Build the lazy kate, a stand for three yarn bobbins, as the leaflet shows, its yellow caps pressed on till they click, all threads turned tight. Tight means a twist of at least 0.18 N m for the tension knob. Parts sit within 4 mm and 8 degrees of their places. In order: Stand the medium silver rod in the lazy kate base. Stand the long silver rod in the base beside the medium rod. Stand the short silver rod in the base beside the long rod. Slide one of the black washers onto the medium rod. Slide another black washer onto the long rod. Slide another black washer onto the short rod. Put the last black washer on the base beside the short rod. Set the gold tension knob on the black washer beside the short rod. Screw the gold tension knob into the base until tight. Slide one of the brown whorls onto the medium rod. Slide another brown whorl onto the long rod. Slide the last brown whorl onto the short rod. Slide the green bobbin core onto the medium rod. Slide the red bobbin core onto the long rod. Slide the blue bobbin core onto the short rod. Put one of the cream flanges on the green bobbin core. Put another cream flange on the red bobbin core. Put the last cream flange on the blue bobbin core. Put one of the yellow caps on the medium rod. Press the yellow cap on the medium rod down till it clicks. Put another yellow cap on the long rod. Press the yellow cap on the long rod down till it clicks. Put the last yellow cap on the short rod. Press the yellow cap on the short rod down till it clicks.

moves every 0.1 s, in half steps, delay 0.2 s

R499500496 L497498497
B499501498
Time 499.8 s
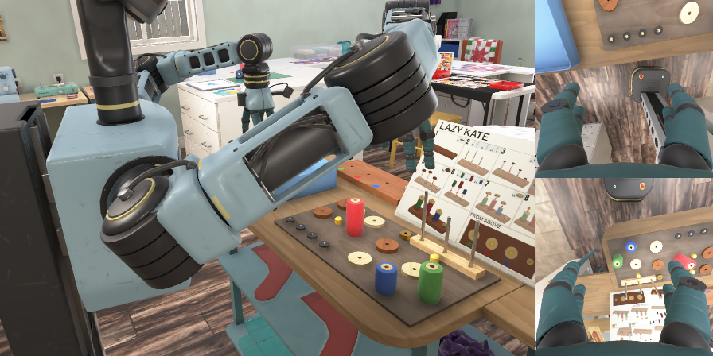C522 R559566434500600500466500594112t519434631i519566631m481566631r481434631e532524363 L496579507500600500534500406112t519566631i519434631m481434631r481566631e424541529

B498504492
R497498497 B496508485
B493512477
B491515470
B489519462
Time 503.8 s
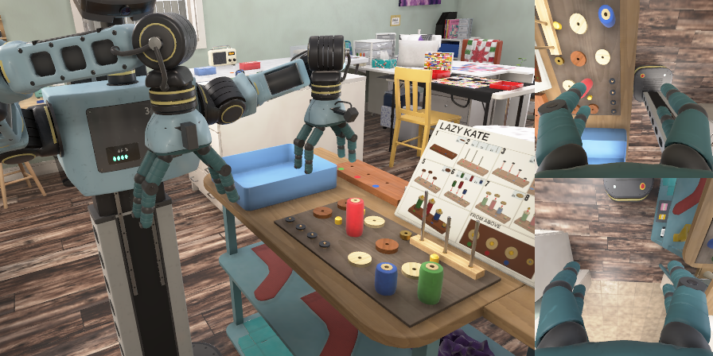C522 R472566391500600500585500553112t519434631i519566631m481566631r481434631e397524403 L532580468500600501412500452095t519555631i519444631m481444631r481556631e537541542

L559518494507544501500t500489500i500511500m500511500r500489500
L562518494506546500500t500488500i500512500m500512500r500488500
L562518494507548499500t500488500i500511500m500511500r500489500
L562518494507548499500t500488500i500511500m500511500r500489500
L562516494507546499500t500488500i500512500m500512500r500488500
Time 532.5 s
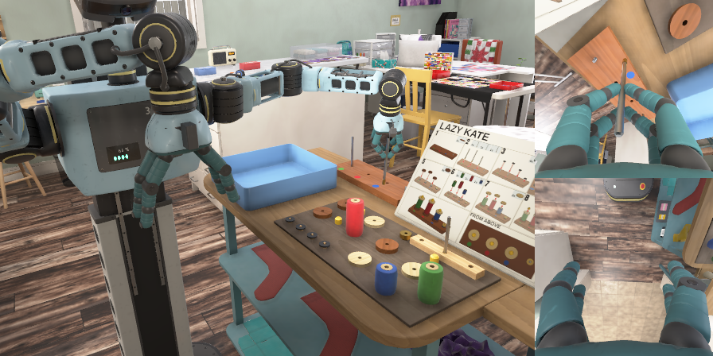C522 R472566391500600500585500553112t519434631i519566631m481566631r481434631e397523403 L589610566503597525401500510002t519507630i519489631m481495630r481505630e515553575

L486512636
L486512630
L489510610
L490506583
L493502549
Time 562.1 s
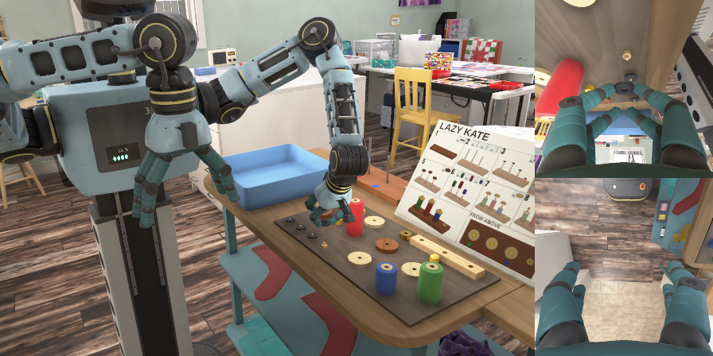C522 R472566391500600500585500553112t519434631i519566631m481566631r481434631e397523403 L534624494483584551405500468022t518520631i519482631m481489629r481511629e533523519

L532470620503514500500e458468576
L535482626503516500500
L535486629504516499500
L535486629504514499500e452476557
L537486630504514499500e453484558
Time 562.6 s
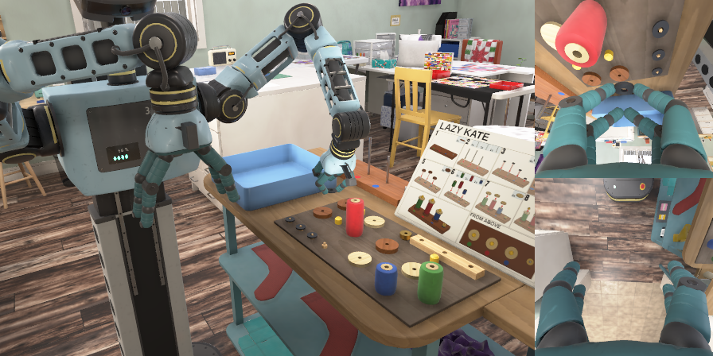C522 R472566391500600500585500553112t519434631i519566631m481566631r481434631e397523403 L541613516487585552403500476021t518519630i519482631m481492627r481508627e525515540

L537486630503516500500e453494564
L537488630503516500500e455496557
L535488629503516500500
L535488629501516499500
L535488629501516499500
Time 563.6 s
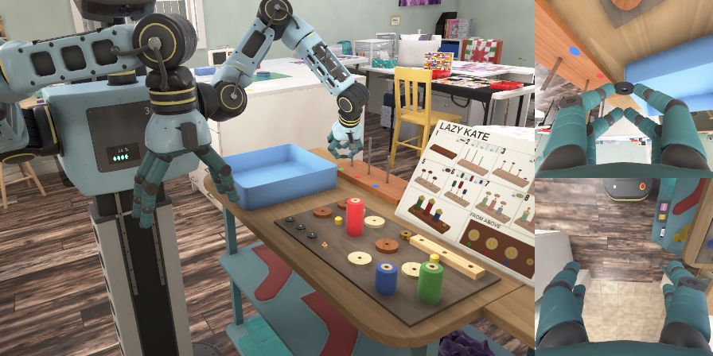C522 R472566391500600500585500553112t519434631i519566631m481566631r481434631e397523403 L558609570498585553400500497021t518519630i519482631m481492627r481508627e506510559

L537486630503514497500
L537486630501516499500t500494498i500513495
L535488629501516499500e507528521
L535488626501516499500
L534486619504514499500
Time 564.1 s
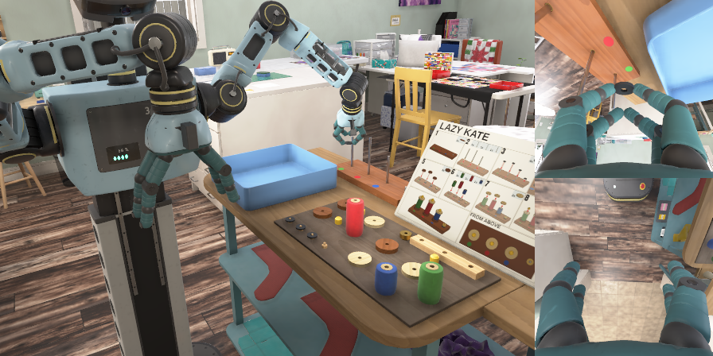C522 R472566391500600500585500553112t519434631i519566631m481566631r481434631e397523403 L567607598504584553400500508021t518519630i519482631m481492627r481508627e504514565

L528488602504512499500
L521490578503510497500
L510492547501506499500
hold
L499496507t500494499i500510497m500499501r500501501
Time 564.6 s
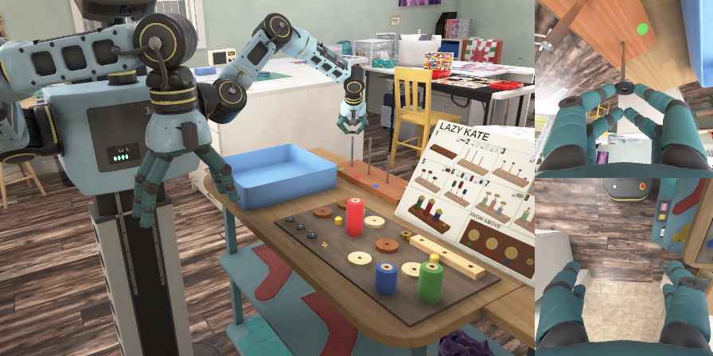C522 R472566391500600500585500553112t519434631i519566631m481566631r481434631e397524403 L575605621509584553402500518021t518520630i519482630m481492627r481508627e505521570

Lt500497500i499506498m500495502r500505502
L499498501501500499500i499505499m500494503r500506503
Lm500495502r500505502
hold
Lt500497499m500499500
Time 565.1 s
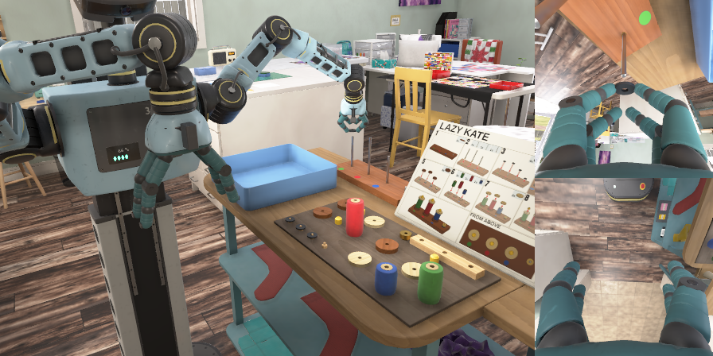C522 R472566391500600500585500553112t519434631i519566631m481566631r481434631e397524403 L575605623510584553402500519022t518520631i519482630m481489629r481511629e506523571

hold
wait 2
L497512500
L499526501
L499532501
L497532500
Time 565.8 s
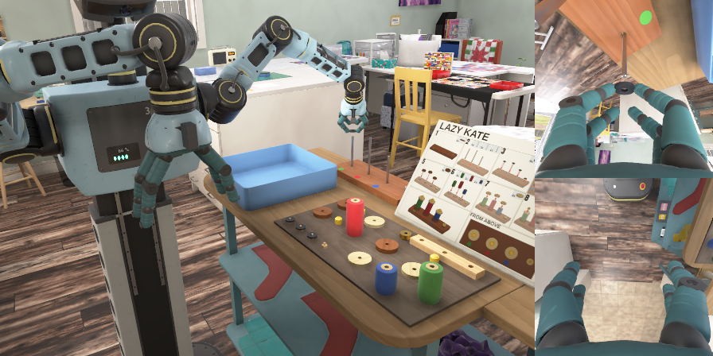C522 R472566391500600500585500553112t519434631i519566631m481566631r481434631e397524403 L575606623511584554402500519022t518520631i519482631m481487630r481514630e506523571

L497538500
L496554501
L497574500
L497590500
L497594500t500496499i499507498m500501500r500499500
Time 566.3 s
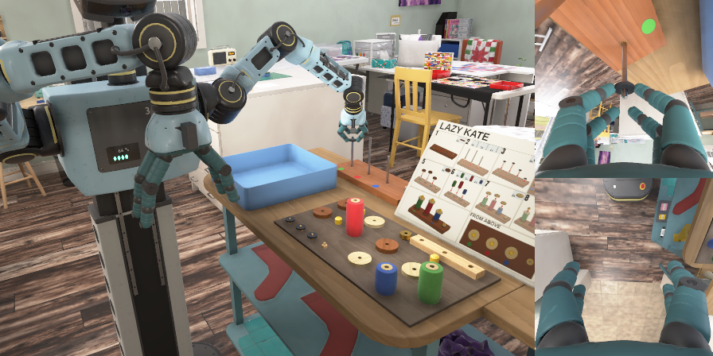C522 R472566391500600500585500553112t519434631i519566631m481566631r481434631e397524403 L575615624511584554402500519022t518520631i519482631m481487630r481514630e509526571

L497588500t500495499i499508497m500503499r500497499
L496570499t500494498i499509496m500504498r500496498
L496548499t500495499i499508498m500503499r500497499
L497526500t500499499i500502499m500499500r500501500
Lt500501500i500499500m500496501r500504501
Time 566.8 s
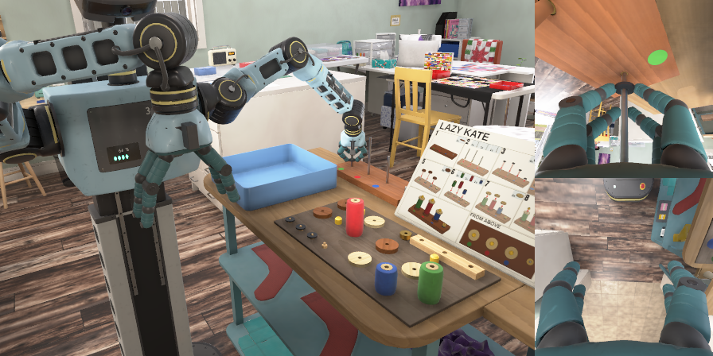C522 R472566391500600500585500553112t519434631i519566631m481566631r481434631e397524403 L576634624510584554402500519022t518520631i519482630m481489628r481511629e516536571

L497502500t500504500i500497500m500494501r500506501
Lt500505500i500495500m500493501r500507501
Lt500506500i500494500m500489501r500510501
Lt500502500m500491501r500509501
Lm500493501r500507501
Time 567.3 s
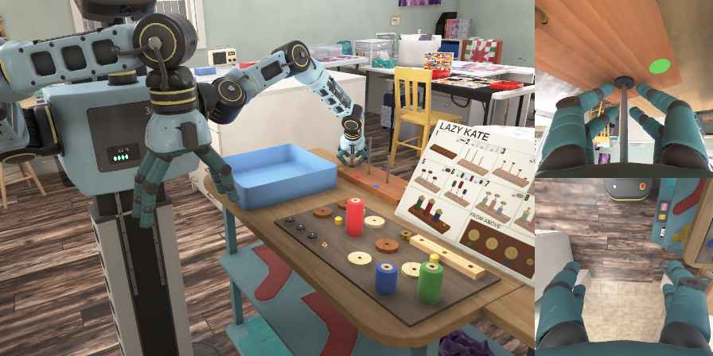C522 R472566391500600500585500553112t519434631i519566631m481566631r481434631e397524403 L576636624511584554402500519030t518525631i519478631m481483629r481517630e518539570

Lm500496501
hold
hold
L497476494
L496450487r500501500
L493416479
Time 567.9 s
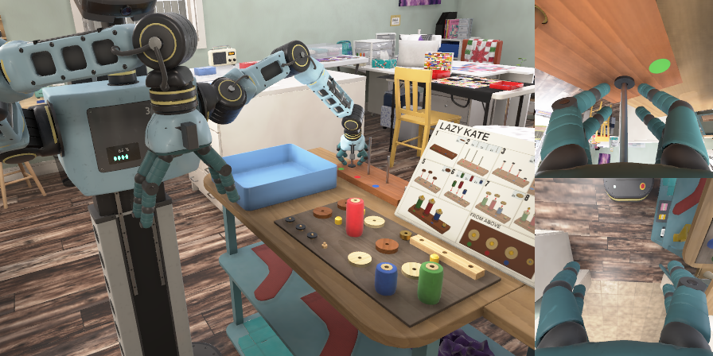C522 R472566391500600500585500553112t519434631i519566631m481566631r481434631e397524403 L576636624511584554402500519035t518526631i519474631m481475631r481525631e518539570

L492392475
L490376470
L489372463499498501500
L480382446499494501500
L473400428499490501500
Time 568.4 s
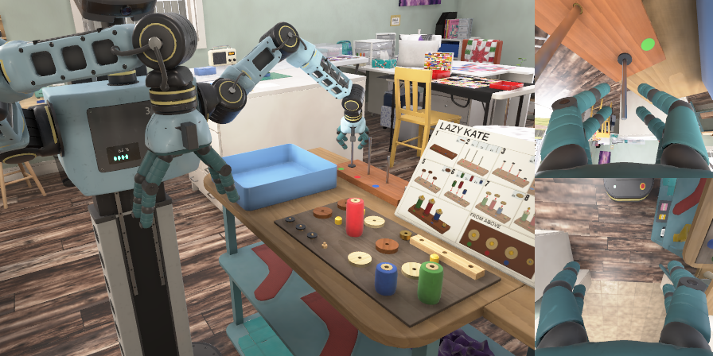C522 R472566391500600500585500553112t519434631i519566631m481566631r481434631e397524403 L574616619511584554402501519035t518526631i519474631m481475631r481526631e510527571

L462436405500482500500e475436463
L455472390500476500500
L449504381499474501500
L445522380499472501500
L443532381499472501500
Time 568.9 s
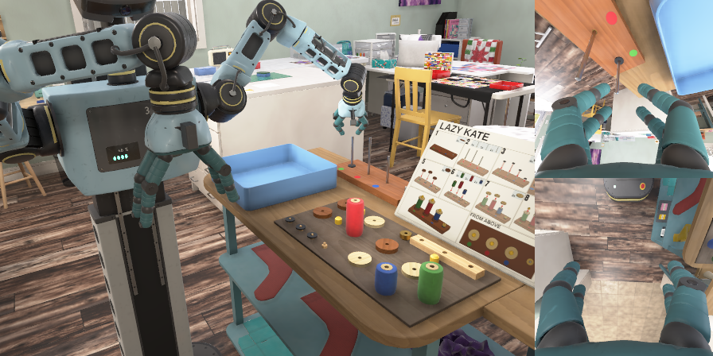C522 R472566391500600500585500553112t519434631i519566631m481566631r481434631e397523403 L568601600505583555400501508035t518526631i519474631m481475631r481526631e502512565

L443534381499470501500
L445536380499472501500
L445536380499472501500
L443536378499472501500
L445536380499470501500
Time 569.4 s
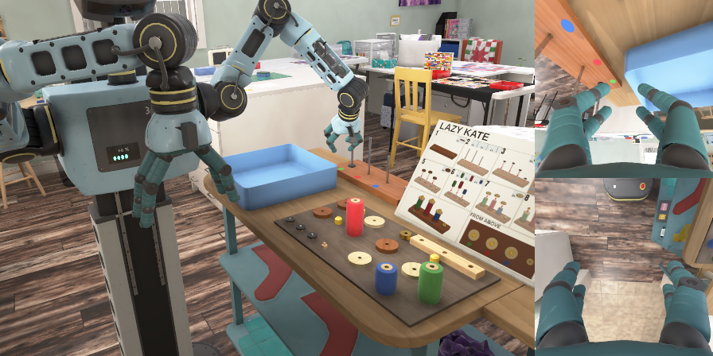C522 R472566391500600500585500553112t519434631i519566631m481566631r481434631e397523403 L557607574494584555401501488035t518526631i519474631m481475631r481526631e505508558

L445534380499470501500
L445534380497470500500e548528477
L443534378497472500500
L445536380499472501500
L445536380499472501500
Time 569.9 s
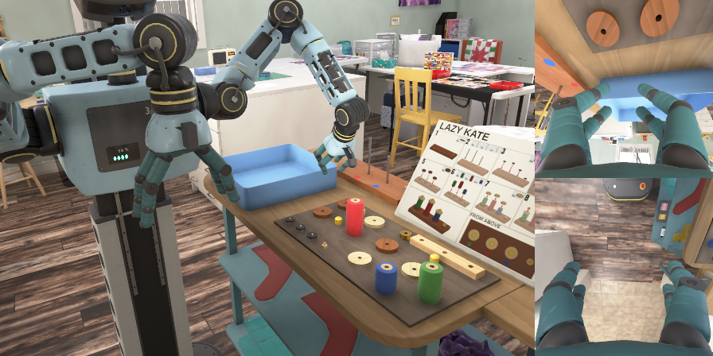C522 R472566391500600500585500553112t519434631i519566631m481566631r481434631e397523403 L545615548483584552405501468035t518526631i519474631m481475631r481526631e514511553

L445536380497470500500
L445534380497470500500
L445534380497470500500
L446536381497472500500
L449538390497474500500e552620484
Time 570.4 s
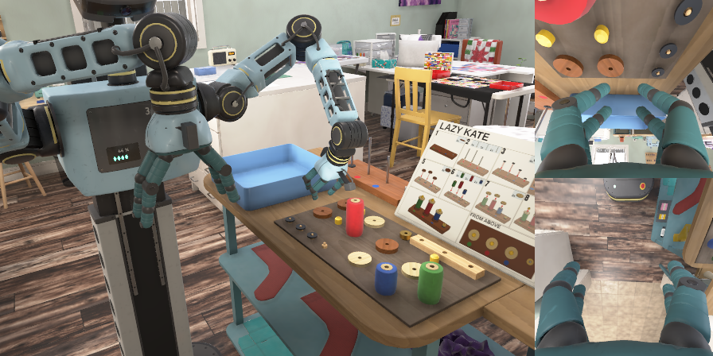C522 R472566391500600500585500553112t519434631i519566631m481566631r481434631e397523403 L534623523473584548414501450035t518526631i519474631m481475631r481526631e526523549

L462544417497480500500e540614486
L475548449499486501500e525590492
L486536477e513556496
L492520492497494500500e504526499
hold
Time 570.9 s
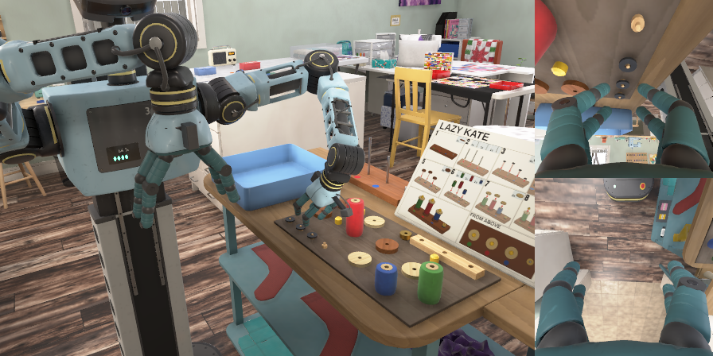C522 R472566391500600500585500553112t519434631i519566631m481566631r481434631e397523403 L526632504466583544421501438035t518526631i519474631m481475631r481526631e536545545

hold
hold
hold
L499498501
hold
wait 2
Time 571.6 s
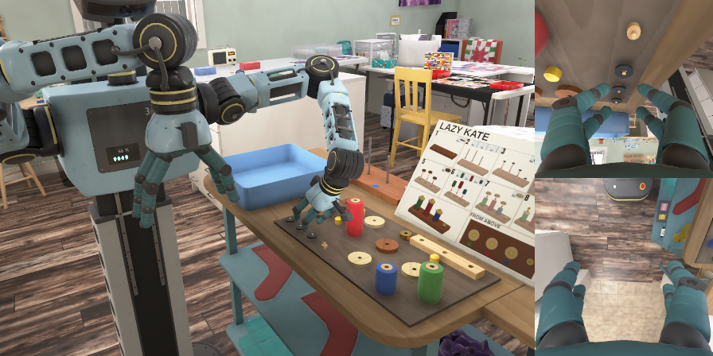C522 R472566391500600500585500553112t519434631i519566631m481566631r481434631e397524403 L525633503466584542423500437035t518526631i519474631m481475631r481526631e537548545

hold
L496498504
hold
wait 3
L497512503
L497528506
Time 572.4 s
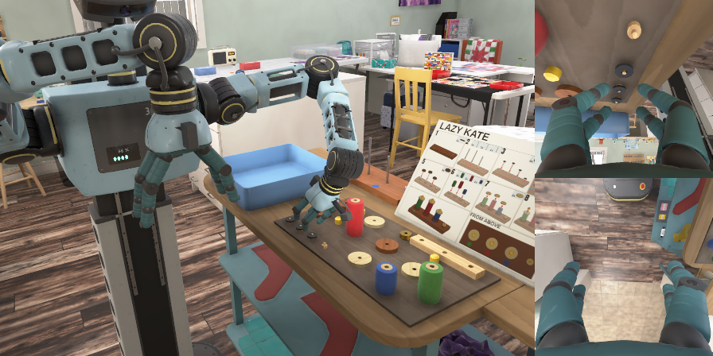C522 R472566391500600500585500553112t519434631i519566631m481566631r481434631e397524403 L525633503466584542423500437035t518526631i519474631m481475631r481526631e537548546

L497536506
L497534503
L497524503
L497516500
L497508500
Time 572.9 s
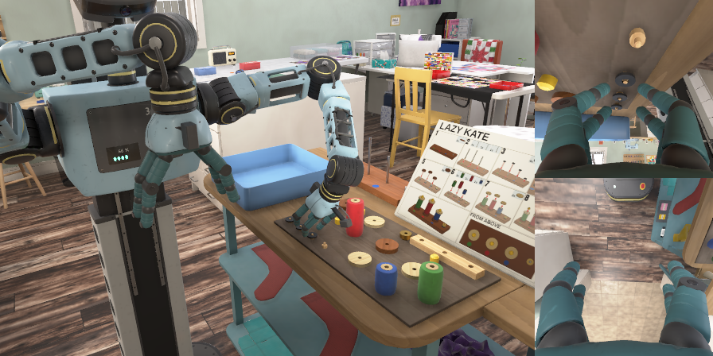C522 R472566391500600500585500553112t519434631i519566631m481566631r481434631e397524403 L525639504465584543423500437035t518526631i519474631m481475631r481526631e538549543

hold
hold
Lt500495500i500505500m500505500r500495500
Lt500499500i500501500m500502500r500499500
Lt500496499i500507499m500507499r500494499
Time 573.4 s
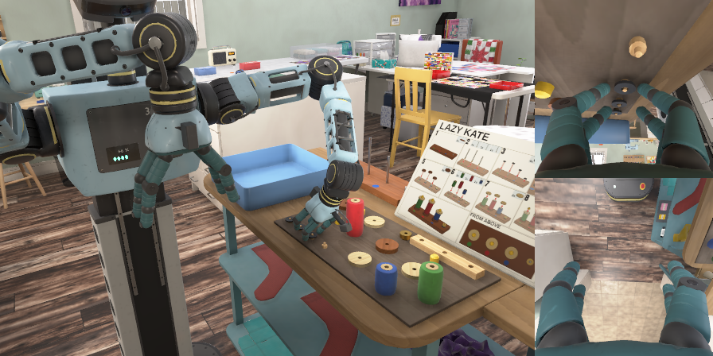C522 R472566391500600500585500553112t519434631i519566631m481566631r481434631e397524403 L525641504466584542423500437035t518525631i519474631m481475631r481526631e538548541

Lt500496499r500494499
Lm500505499
Lt500497500i500504499m500504499
Lr500497500
Lt500497500i500504500m500503500
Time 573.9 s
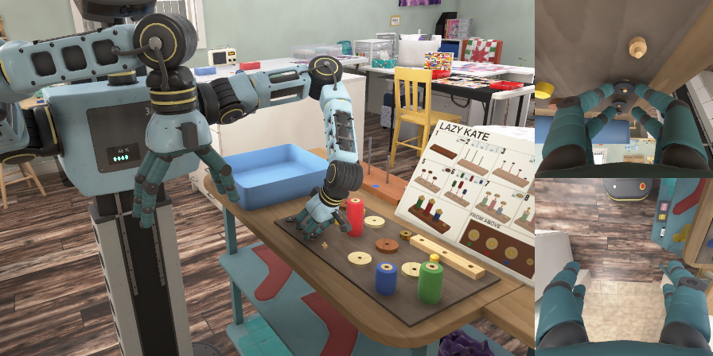C522 R472566391500600500585500553112t519434631i519566631m481566631r481434631e397524403 L525641504466584542423500437024t518520630i519480630m481482630r481519630e538548541

Li500505500r500498500
Lt500496499i500505499m500502499r500498499
Lt500495499i500506498m500503499r500497499
Li500507498e503484483
Lm500502500e504456459
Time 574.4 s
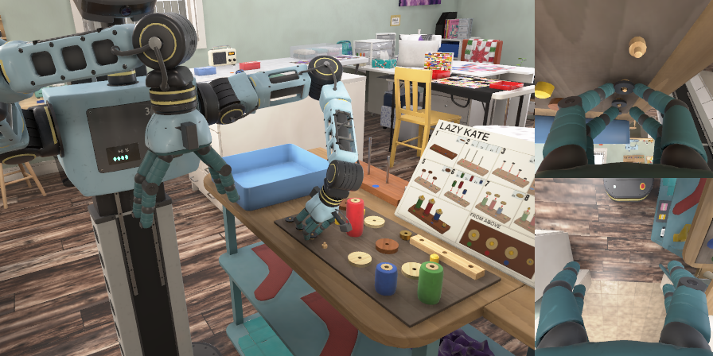C522 R472566391500600500585500553112t519434631i519566631m481566631r481434631e397524403 L525641504466584542423500437023t518520631i519481631m481486629r481516629e538548541

Li500508498r500498500e503430432
L499500501500500500500m500501500e499422417
L499498501t500495499m500501500e492422407
Li500509497m500502499r500498499e484430402
Lt500494498m500502499r500498499e477438398
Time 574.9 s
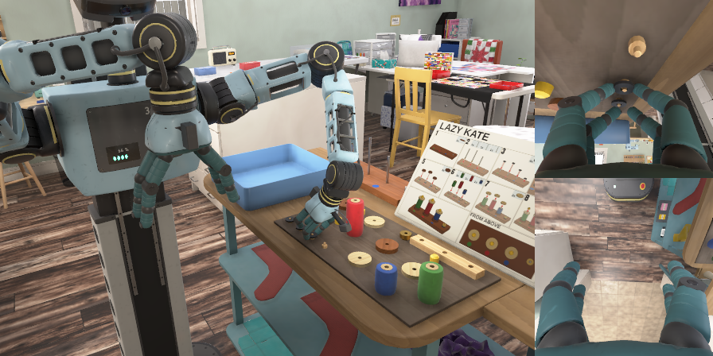C522 R472566391500600500585500553112t519434631i519566631m481566631r481434631e397523403 L525641504466584542422500437022t518519631i519481630m481488629r481513629e539539532

Li500510497m500502499r500498499e473450400
Lt500493498m500502499r500498499e477466424
Li500511497m500503499r500497499
hold
hold
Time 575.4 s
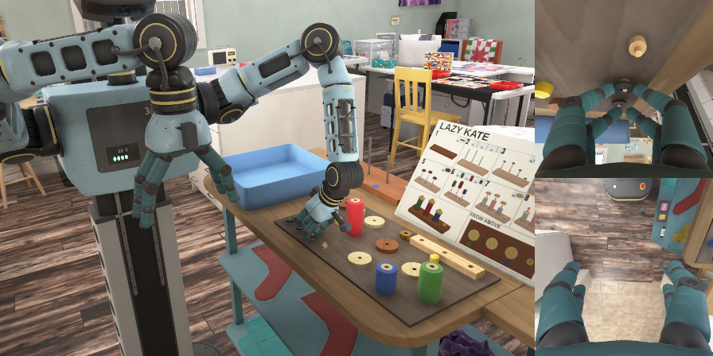C522 R472566391500600500585500553112t519434631i519566631m481566631r481434631e397523403 L525641504466584542423500437021t518519631i519481630m481490628r481510628e534526512

Lt500496499i500507498m500497502r500503502
Lt500497499i500505499m500494502r500506502
hold
L499484501m500497501
L497462503e493480533
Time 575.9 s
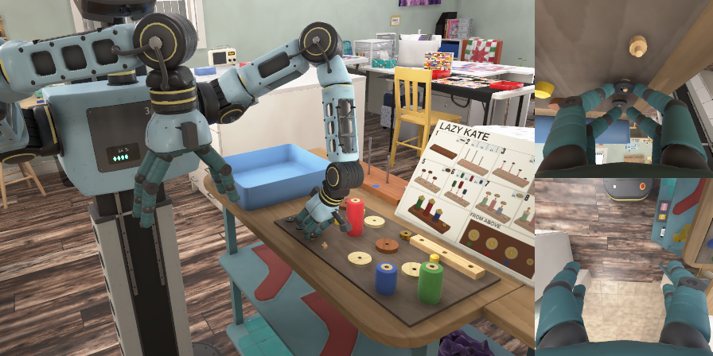C522 R472566391500600500585500553112t519434631i519566631m481566631r481434631e397523403 L525641504466584542423500437022t518519631i519481631m481489629r481512629e533525511

L506436517500502500500e489470571
L520418540500506500500i500507498m500501500r500499500e484468606
L537420568500512500500t500495498i500508497m500502499r500498499e477470610
L551438591503518500500i500509497m500503499r500497499
L559454607503520500500t500493498i500510496m500504498r500496498
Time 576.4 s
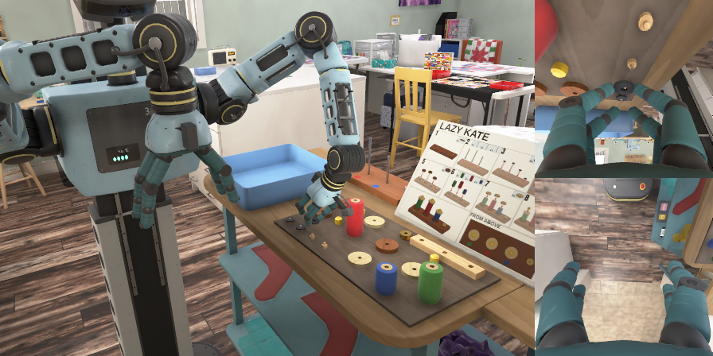C522 R472566391500600500585500553112t519434631i519566631m481566631r481434631e397523403 L527630508466584542421500438022t518519631i519481631m481487629r481514629e531520521

L565462613503520500500i500511496m500504498r500495498e469478559
L565464616503522500500t500492498i500513496m500505499r500495499e469484559
L566464617503522500500m500503499
L565464619503522500500
L566464617504522499500
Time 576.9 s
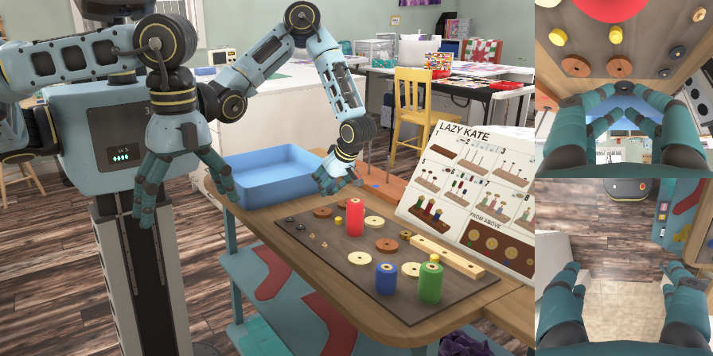C522 R472566391500600500585500553112t519434631i519566631m481566631r481434631e397523403 L541621530472584546414499450021t518519631i519482631m481492627r481508627e524514538

L566464617504522499500
L566464617504522499500
L566464617501522499500
L566462617501522499500e489500520
L566462617501522499500e493504518
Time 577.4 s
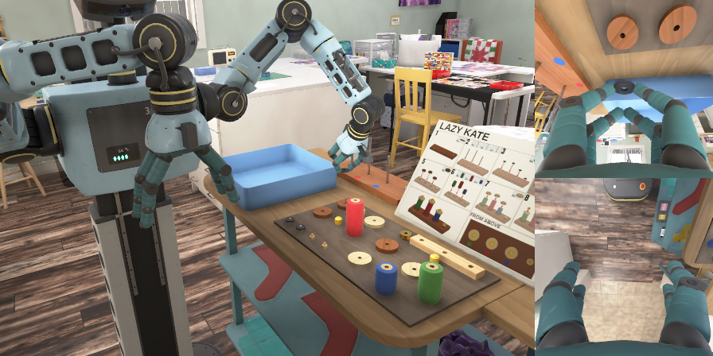C522 R472566391500600500585500553112t519434631i519566631m481566631r481434631e397523403 L556614555480584550407499463021t518519631i519482631m481493627r481507627e519511546

L566462617503522500500
L566464617503522497500
L566464617503522497500
L565464616503522497500
L564462615503520500500
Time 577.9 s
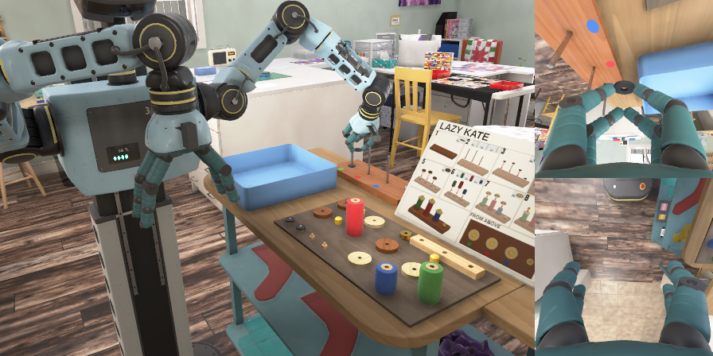C522 R472566391500600500585500553112t519434631i519566631m481566631r481434631e397523403 L571607579488584552402499478021t518519631i519482631m481493627r481507627e517513552

L557466602503518500500
L545474585503516500500
L530482558503512497500
L514488531
hold
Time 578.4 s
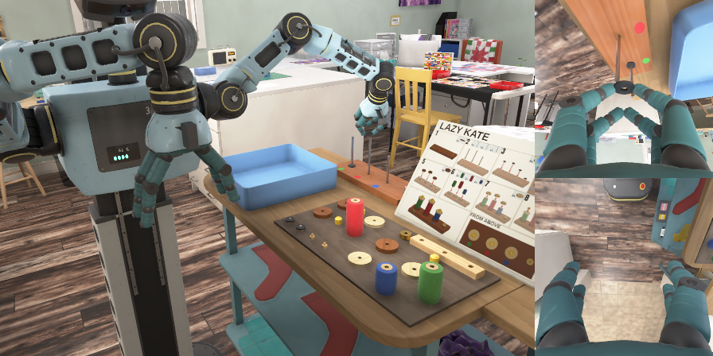C522 R472566391500600500585500553112t519434631i519566631m481566631r481434631e397523403 L584600601494584554400499491021t518519631i519482631m481493627r481507627e519520558

Lt501495498i499508497m500497501r500504501
Lt501497499i499505498m500494502r500507502
Li499505498
Li499505498
Li499506499
